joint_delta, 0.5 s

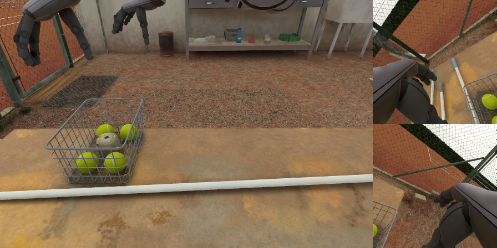R joints 27 -13 78 164 53 -173, 674 -52 867, 27 2 -96, 96 -6 27, 96, tips 15 -12 123, 26 105 124, 5 106 125, -16 106 122, -40 102 103. L joints 40 5 71 160 81 -156, 676 270 884, -7 13 -99, -86 -52 0, 91, tips 15 7 124, 25 -99 126, 5 -100 125, -16 -100 122, -39 -98 105. Torso joints 443. Base. Camera 304 657 1009, 21 -81 -54, -97 -24 -1

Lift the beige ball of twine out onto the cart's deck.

R501500499498500500500 L500500500501499501501t500500500i500500500m500500500r500500500l500500500 B491571359
